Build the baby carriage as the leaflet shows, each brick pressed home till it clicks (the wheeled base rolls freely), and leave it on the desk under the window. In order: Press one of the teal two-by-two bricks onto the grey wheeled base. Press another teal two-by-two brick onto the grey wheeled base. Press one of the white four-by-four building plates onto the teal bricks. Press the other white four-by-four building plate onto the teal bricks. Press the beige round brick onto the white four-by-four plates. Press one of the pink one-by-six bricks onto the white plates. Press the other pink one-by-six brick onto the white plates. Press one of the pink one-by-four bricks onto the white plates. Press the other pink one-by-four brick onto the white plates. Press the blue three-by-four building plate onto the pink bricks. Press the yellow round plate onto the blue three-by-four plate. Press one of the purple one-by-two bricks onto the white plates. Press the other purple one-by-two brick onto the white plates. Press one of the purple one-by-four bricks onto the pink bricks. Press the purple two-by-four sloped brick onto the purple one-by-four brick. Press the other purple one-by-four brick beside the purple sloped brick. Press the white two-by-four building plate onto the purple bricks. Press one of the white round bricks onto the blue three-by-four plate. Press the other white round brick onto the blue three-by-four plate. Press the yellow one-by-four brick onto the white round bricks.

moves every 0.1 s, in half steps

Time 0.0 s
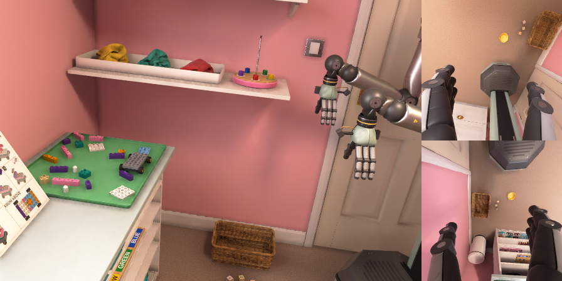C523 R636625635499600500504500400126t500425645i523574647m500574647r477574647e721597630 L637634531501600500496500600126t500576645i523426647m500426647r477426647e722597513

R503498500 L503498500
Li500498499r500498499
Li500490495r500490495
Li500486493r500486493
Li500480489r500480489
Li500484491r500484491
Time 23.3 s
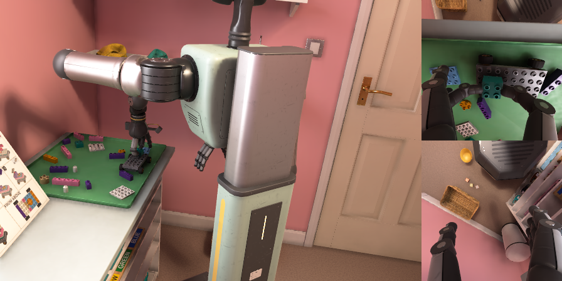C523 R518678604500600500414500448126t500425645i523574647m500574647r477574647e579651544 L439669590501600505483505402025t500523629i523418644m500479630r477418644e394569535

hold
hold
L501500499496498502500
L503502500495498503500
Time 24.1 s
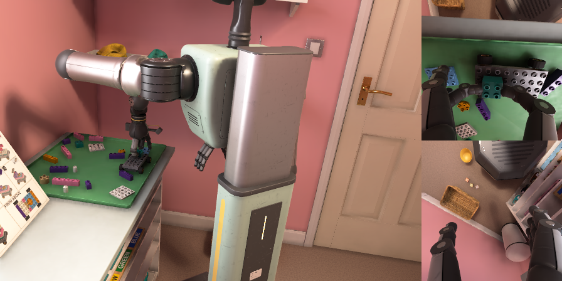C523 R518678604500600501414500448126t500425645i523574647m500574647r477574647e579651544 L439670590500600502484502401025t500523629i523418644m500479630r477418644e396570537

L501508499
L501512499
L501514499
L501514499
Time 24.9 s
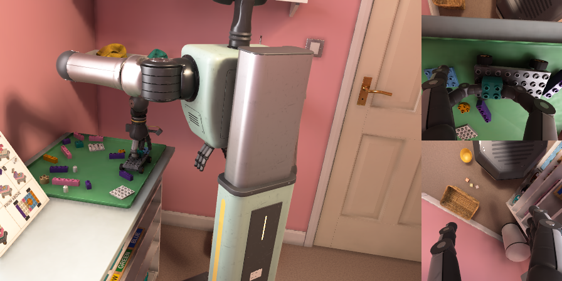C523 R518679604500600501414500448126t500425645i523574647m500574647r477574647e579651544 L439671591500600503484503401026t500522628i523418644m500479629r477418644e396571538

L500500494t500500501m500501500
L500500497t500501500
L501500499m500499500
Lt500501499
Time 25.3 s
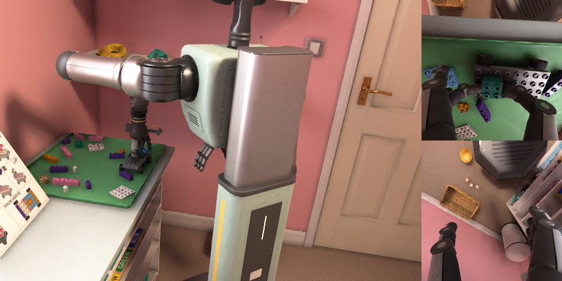C523 R518678604500600500414500448126t500425645i523574647m500574647r477574647e579651544 L439671591500600502484502401029t500524628i523418644m500477630r477418644e396571538

L501498499t500501499m500499500
L499486499500502500500t500504500m500497500
L493472502500504500500t500504500
L475468510502510504500
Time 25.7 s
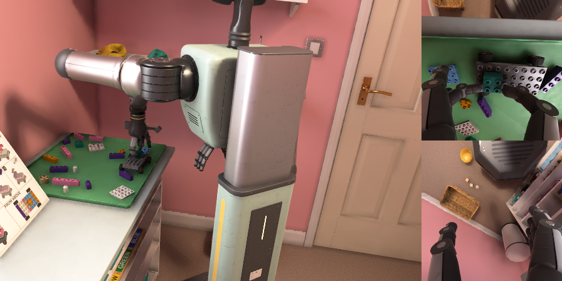C523 R518678604500600500414500448126t500425645i523574647m500574647r477574647e579651544 L437667591499600503481503402034t500527628i523418644m500475630r477418644e395569537

L451474518503516505500t500501500i500490494r500490494
L435486525505522507500t500503501i500488492m500497501r500488492e492478488
L425494530506524508500i500488492r500488492
L421498531506526508500i500489492r500489492
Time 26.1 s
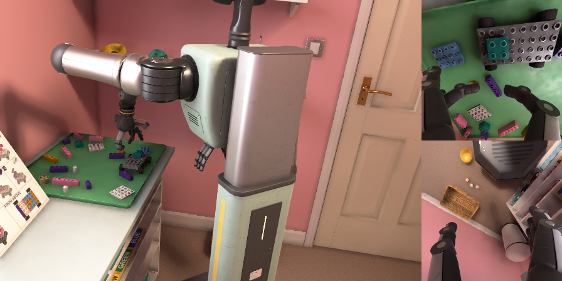C523 R518678604500600500414500448126t500425645i523574647m500574647r477574647e579651544 L423665597495600507465504406039t500529629i523407637m500472631r477407637e394565534

L422498530506526508500i500490492r500490492
L424498531507528507500i500492494r500492494
L422500530509528508500
L422500530509526508500e497492492
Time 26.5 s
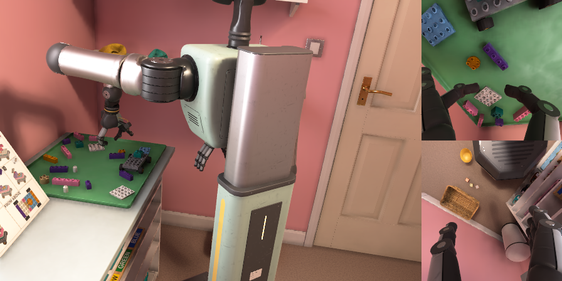C523 R518678604500600501414500448126t500425645i523574647m500574647r477574647e579651544 L405665604492599513446507416041t500530629i523398630m500472631r477398630e392564531

L424498531509526508500i500499499r500499499
L424496531509526505500
L422498530509528505500
L422498530509528505500
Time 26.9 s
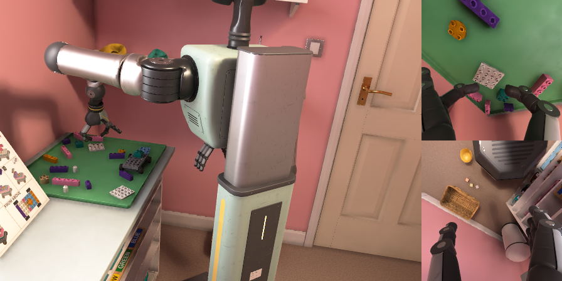C523 R518678604500600501414500448126t500425645i523574647m500574647r477574647e579651544 L388665612492597521430509429041t500531629i523397629m500472631r477397629e391563529

L422500530509526505500
L424508531512526505500
L428516529510526504500
L446524521507520504500
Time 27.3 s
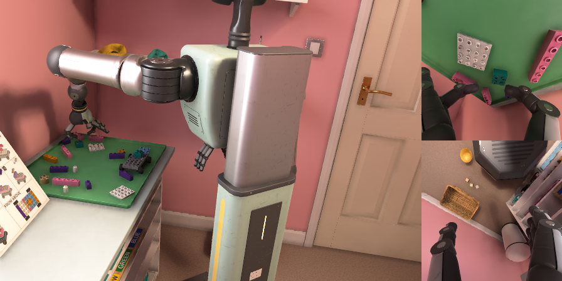C523 R518678604500600501414500448126t500425645i523574647m500574647r477574647e579651544 L371668619494596529418512445041t500531629i523397629m500472631r477397629e392566531

L467526513506512503500
L485516505
hold
L503496500
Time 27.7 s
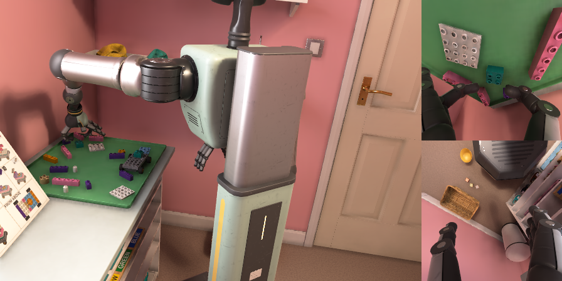C523 R518678604500600501414500448126t500425645i523574647m500574647r477574647e579651544 L368671620495595531416512448041t500531629i523397629m500472631r477397629e393569533

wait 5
L503498500
hold
hold
L504496498
L503502500
L500512500
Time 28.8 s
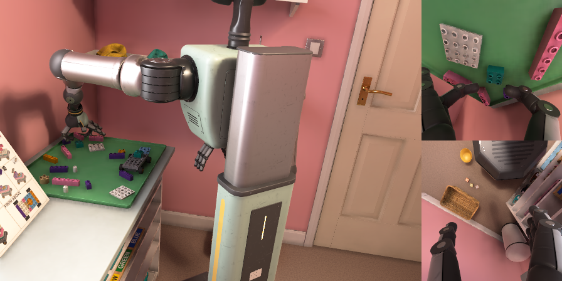C523 R518678604500600501414500448126t500425645i523574647m500574647r477574647e579651544 L368671620495595531416512448041t500531629i523397629m500472631r477397629e393569533

L503522500e508512512
L501526499e508512515
L501520499t500496500m500504500
L501514499t500492500m500507500
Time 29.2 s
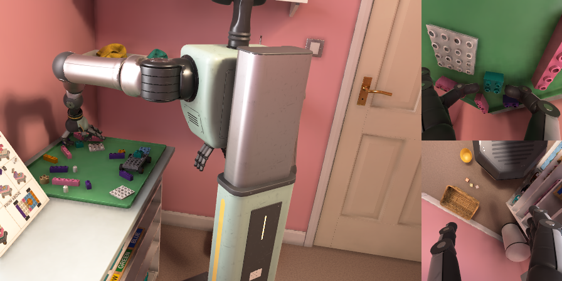C523 R518678604500600500414500448126t500425645i523574647m500574647r477574647e579651544 L368677620495595530416512448040t500530629i523397629m500472631r477397629e394572535

L503504500t500489500m500510500
L503500500t500498500m500502499
Lt500496497i500504503m500509495r500504503
Lt500491494i500506505m500518489r500506505
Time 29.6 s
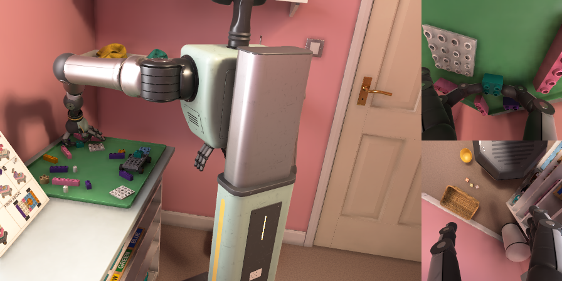C523 R518678604500600501414500448126t500425645i523574647m500574647r477574647e579651544 L368678620495595531416512448029t500524629i523398630m500478630r477398630e395572535

Lt500486492i500506505m500524486r500506505
Li500506505m500521489r500506505
L505490497t500484492i500506505m500523489r500506505
L507474495i500507505r500507505
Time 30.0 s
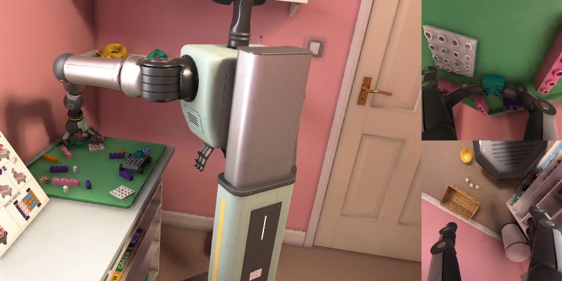C523 R518678604500600500414500448126t500425645i523574647m500574647r477574647e579651544 L368677620495595531416512448026t500524628i523405636m500480629r477405636e394572535

L518450489501506501500i500507504m500523488r500507504
L537426477501512501500t500484491i500507504r500507504
L559424461500516500500i500507504r500507504
L574434451499522499500i500507504r500507504
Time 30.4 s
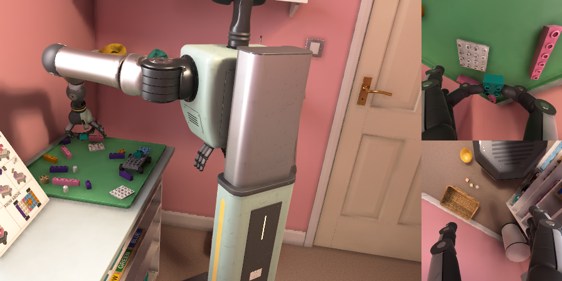C523 R518678604500600500414500448126t500425645i523574647m500574647r477574647e579651544 L376664615496595532412512454026t500524629i523413641m500480629r477413641e389563525

L585456444499526499500i500507504r500507504e483464444
L590480444500528500500
L593494441500528500500i500504502r500504502
L594498440499528499500
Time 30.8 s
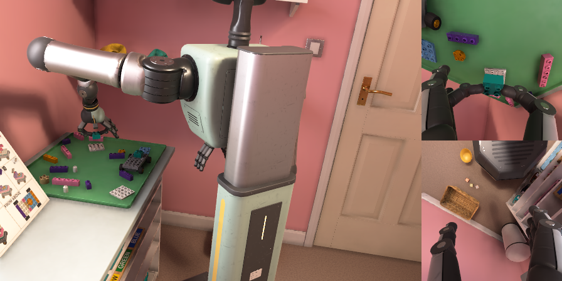C523 R518679604500600500414500448126t500425645i523574647m500574647r477574647e579650544 L395658603503595532404512473026t500524629i523420644m500480629r477420644e386558512

L594498440499528499500
L596498438500528500500e497494473
L594498440500528500500
L596500441499530499500
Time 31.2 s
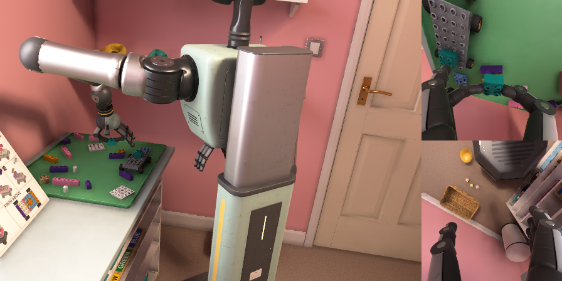C523 R518678604500600500414500448126t500425645i523574647m500574647r477574647e579651544 L415658589509595530401512494026t500524629i523421645m500480629r477421645e385557505

L592510443499528499500
L586528446500526500500
L574538454500522500500
L552538469499516499500e501518511
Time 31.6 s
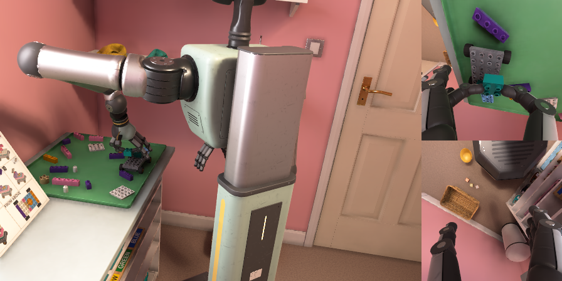C523 R518678604500600501414500448126t500425645i523574647m500574647r477574647e579651544 L434664578515595528402512513026t500524629i523421645m500480629r477421645e384561504

L529528483e501512514
L512512492500502500500e500504508
hold
hold
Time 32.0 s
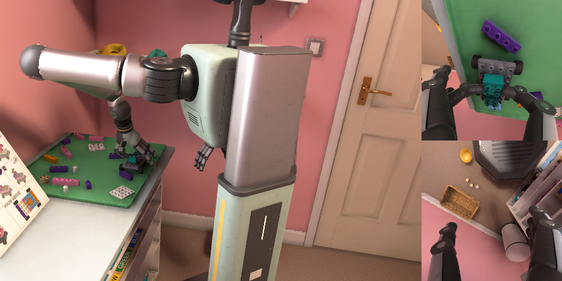C523 R518678604500600500414500448126t500425645i523574647m500574647r477574647e579650544 L437667575516595527402512517026t500524629i523421645m500480629r477421645e384562505

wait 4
Lt500483490i500501500m500522488r500501500
L500500500
hold
hold
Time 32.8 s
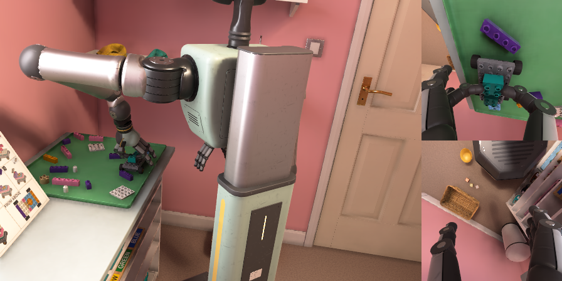C523 R518678604500600501414500448126t500425645i523574647m500574647r477574647e579650544 L437668576516595527402512516026t500523629i523422645m500480629r477422645e384562505

L504500498499500507500
L503502497499500513500
L504502498
L503502500
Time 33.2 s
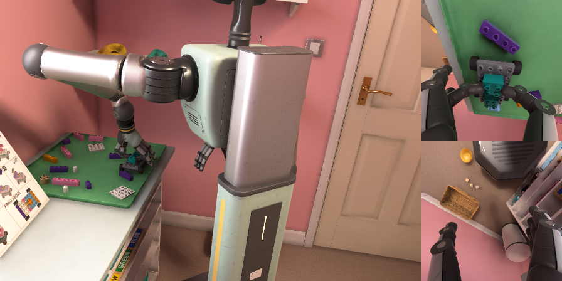C523 R518679604500600500414500448126t500425645i523574647m500574647r477574647e579650544 L437668575511596527402507517026t500523629i523422645m500480630r477422645e385562508

L501504499
L501506499
L501510499
L501512499
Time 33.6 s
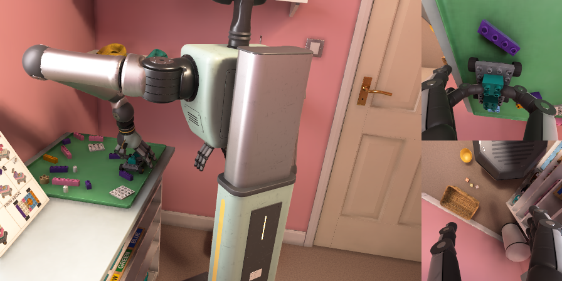C523 R518678604500600501414500448126t500425645i523574647m500574647r477574647e579650544 L437670575511596527402507516026t500523628i523422645m500480629r477422645e385563508

L503514497
L503512497
L503510497499500501500
hold
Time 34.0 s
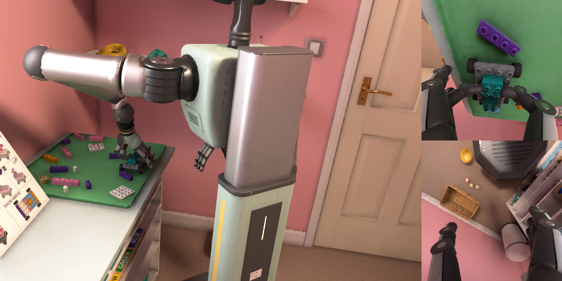C523 R518678604500600501414500448126t500425645i523574647m500574647r477574647e579650544 L437670576510596527402506516026t500523628i523422645m500479629r477422645e385564509

hold
hold
hold
L503504497t500488494m500518493
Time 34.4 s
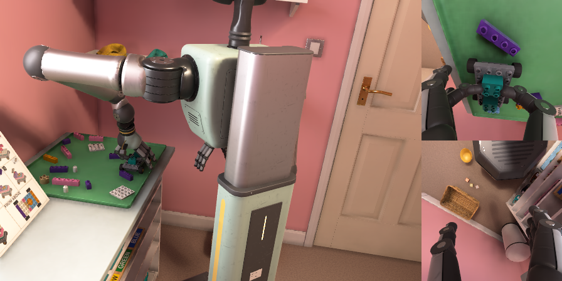C523 R518679604500600501414500448126t500425645i523574647m500574647r477574647e579650544 L437670576510596527402506516026t500523628i523422645m500479629r477422645e385564509

L503498497t500496498m500507498
Lt500501500m500501500
Lm500499500
Lt500501500
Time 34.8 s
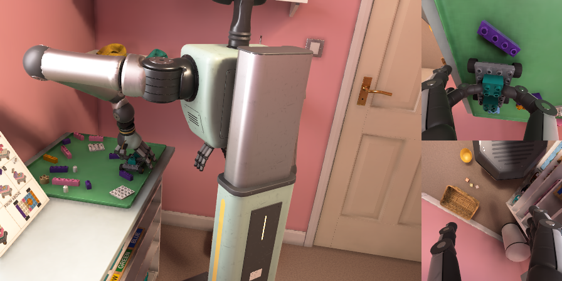C523 R518678604500600501414500448126t500425645i523574647m500574647r477574647e579650544 L437670575510596526402506516029t500525628i523422645m500478630r477422645e385563509

L501496499t500501500m500499500
L503482497t500503500m500498500
L502470491499502501500t500504500m500497500
L500470473493508502500i500497499m500497500r500497499
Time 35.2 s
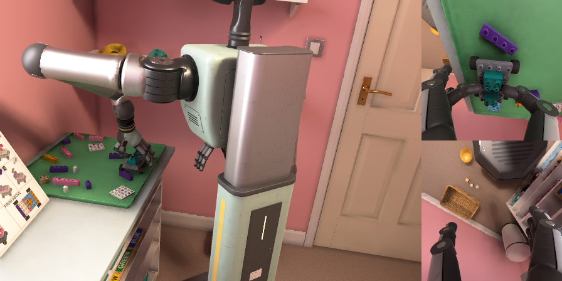C523 R518678604500600500414500448126t500425645i523574647m500574647r477574647e579650544 L437666574510596525402506518034t500527628i523422645m500476630r477422645e385562508

L500476455489512503500t500501500i500487493m500499500r500487493
L498488442483516507500t500503501i500483491m500496501r500483491
L499496435482518508500t500506501i500482488m500493501r500482488
L499498432482518508500t500508505i500487491m500490505r500487491e500506492
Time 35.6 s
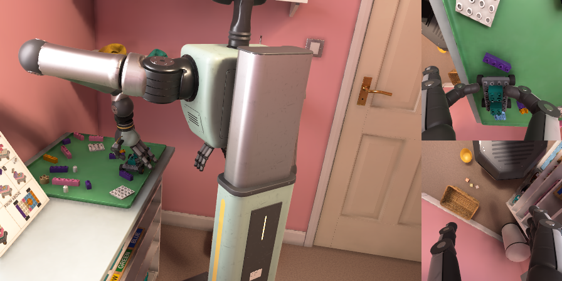C523 R518678604500600500414500448126t500425645i523574647m500574647r477574647e579650544 L436664561508599513404504529042t500531629i523404635m500471631r477404635e384559505

L499498432482518508500i500495495r500495495e500504494
L500500431481518510500i500497498r500497498
L499500432482518511500i500496496r500496496
L499498432482518511500i500494494r500494494
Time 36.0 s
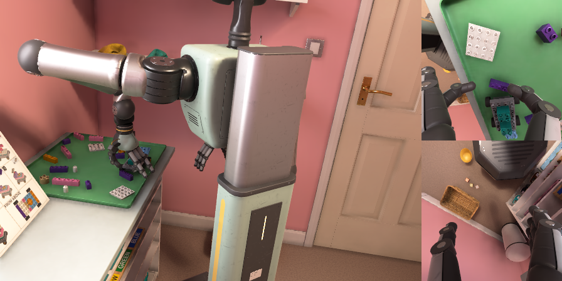C523 R518678604500600500414500448126t500425645i523574647m500574647r477574647e579651544 L435664545502600499409502541053t500536633i523401633m500465635r477401633e384559504

L499500432482520511500i500495496r500495496
L501508433484518512500
L501518436486516512500t500501500
L502528450489514509500
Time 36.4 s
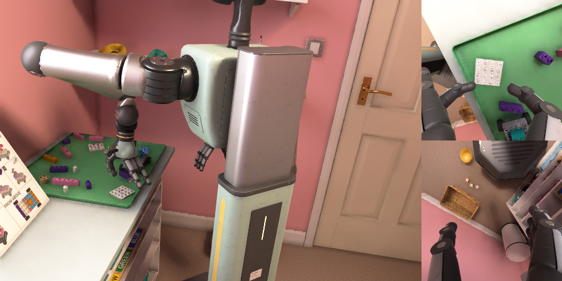C523 R518678604500600500414500448126t500425645i523574647m500574647r477574647e579651544 L435667531493599488415500553054t500537633i523397629m500465635r477397629e385560507

L501530469492510506500e504516528
L501518484
L503504494
hold
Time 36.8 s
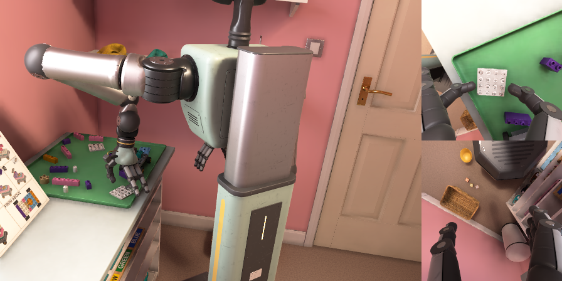C523 R518678604500600500414500448126t500425645i523574647m500574647r477574647e579650544 L434670528491599486417500556054t500537633i523397629m500465635r477397629e385563511

hold
L501508501499500501500
L502520504
L501528501
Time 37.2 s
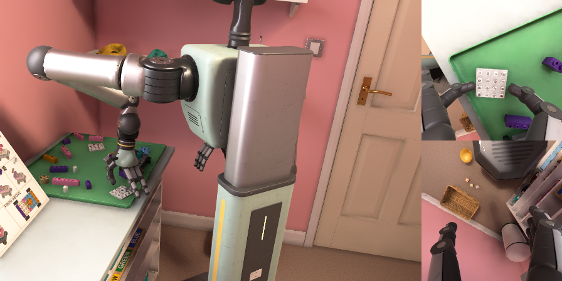C523 R518678604500600500414500448126t500425645i523574647m500574647r477574647e579650544 L434673528490598485417500556054t500537633i523397629m500465635r477397629e386564513

L501532499
L501524499
L503512500
hold
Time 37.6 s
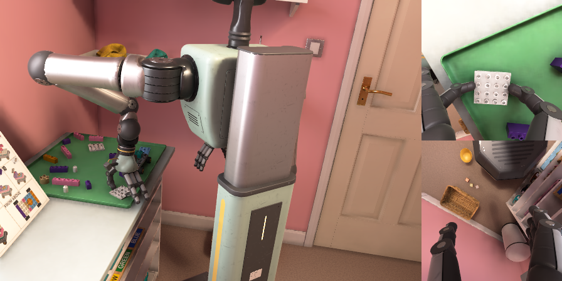C523 R518678604500600501414500448126t500425645i523574647m500574647r477574647e579650544 L434678528490598485417500556055t500537633i523397629m500465635r477397629e386568513

L503500500
Lt500498499m500502499
Lt500495498i500503502m500507498r500503502
Li500505504r500505504
Li500506505r500506505
Lt500496499i500506505m500507499r500506505
L501496499500498500500t500495499i500506505m500508499r500506505
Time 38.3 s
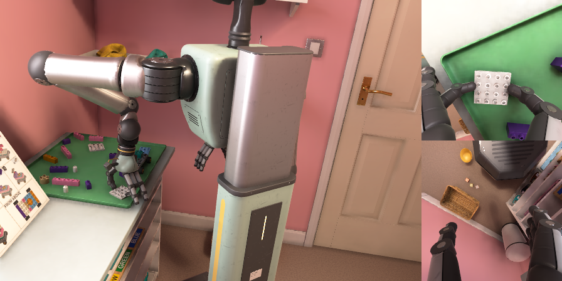C523 R518678604500600500414500448126t500425645i523574647m500574647r477574647e579650544 L435678528490598485417500556052t500536632i523403634m500466634r477403634e386568513

L501490499t500494499i500506505m500509498r500506505
L501482499t500493498i500507504m500510497r500507504
L501478499i500506504r500506504
L501484499
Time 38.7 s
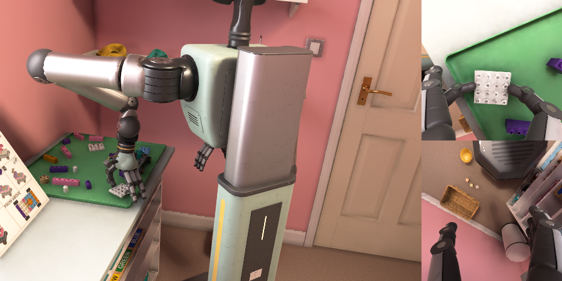C523 R518678604500600501414500448126t500425645i523574647m500574647r477574647e579651544 L434675528490598485417500555052t500536633i523411639m500466634r477411639e386566512

Li500507504r500507504
Li500506503r500506503
hold
L501496501i500504502r500504502
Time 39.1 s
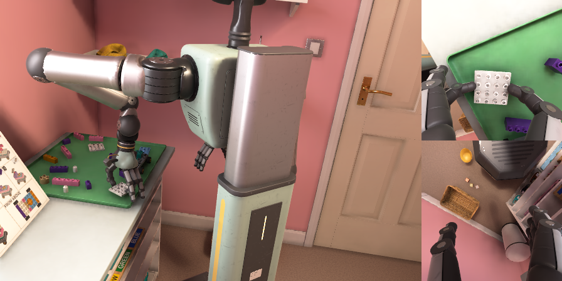C523 R518678604500600500414500448126t500425645i523574647m500574647r477574647e579651544 L434674528490598485416500555052t500536633i523417643m500466634r477417643e386566512

L503486503i500504502r500504502
L505470510
L506448529500494500500
L506434551500488500500e510446528
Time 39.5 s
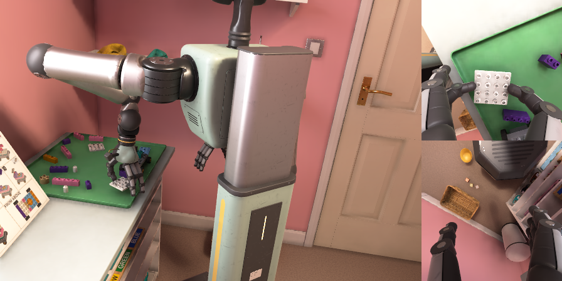C523 R518678604500600501414500448126t500425645i523574647m500574647r477574647e579650544 L435668531491598485415500553052t500536633i523421645m500466634r477421645e386561513

L505442575500484500500
L508462593500482500500
L510480600500480500500
L508494602500480500500e531488571
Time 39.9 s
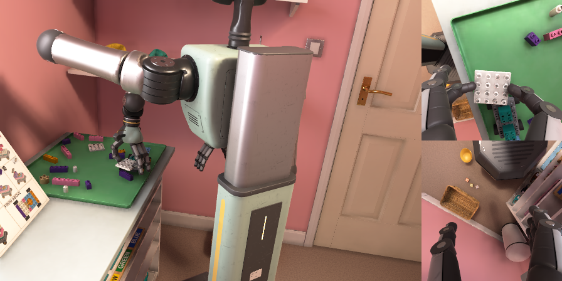C523 R518678604500600501414500448126t500425645i523574647m500574647r477574647e579651544 L436659550493598484409500542052t500536633i523421645m500466634r477421645e390553525

L508498604500478500500e540476576
L508498604500478500500e541478571
L508498602501478501500e539492564
L508500599501480501500
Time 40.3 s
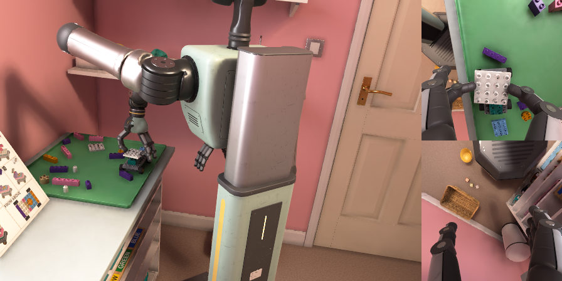C523 R518678604500600501414500448126t500425645i523574647m500574647r477574647e579651544 L438659573495598483403500526052t500536633i523421645m500466634r477421645e399550540

L507502585501484499500
L505504563501486499500
L503512535501492501500
L502518515501496501500
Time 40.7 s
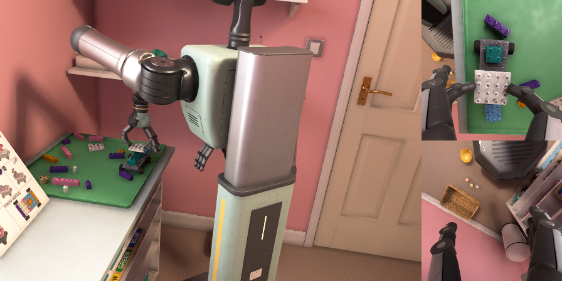C523 R518679604500600500414500448126t500425645i523574647m500574647r477574647e579651544 L439661588497598482401500516052t500536633i523421645m500466634r477421645e405552549

L500514503
hold
hold
L501498499
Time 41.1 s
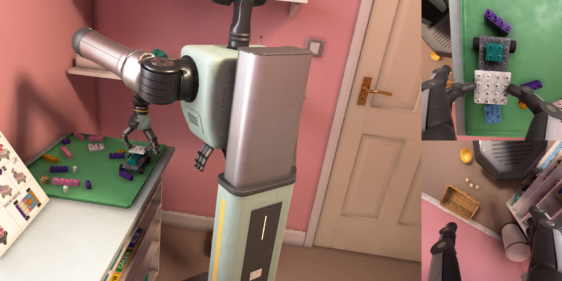C523 R518678604500600500414500448126t500425645i523574647m500574647r477574647e579651544 L439663588497598483401500515052t500536633i523421645m500466634r477421645e405554549

hold
L501502499
Lt500492498m500513496
L500504497t500485495i500498499m500523491r500498499
L501504499t500480492m500530486
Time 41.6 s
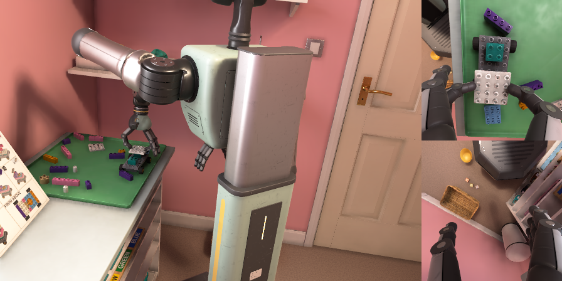C523 R518679604500600500414500448126t500425645i523574647m500574647r477574647e579651544 L439663588497598483401500515052t500536633i523421645m500466634r477421645e405554549

L501504499i500500499r500500499
L501506499t500479492i500501500m500530486r500501500
L501512499i500502501r500502501
L501520499499500499500
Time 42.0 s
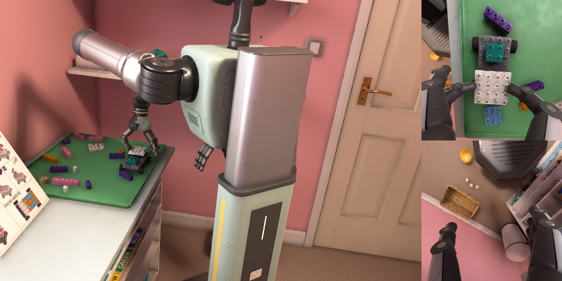C523 R518678604500600501414500448126t500425645i523574647m500574647r477574647e579651544 L439665589497598483401500515052t500536633i523421644m500467634r477421644e405555550

L500524497
L501524496
L503524494
hold
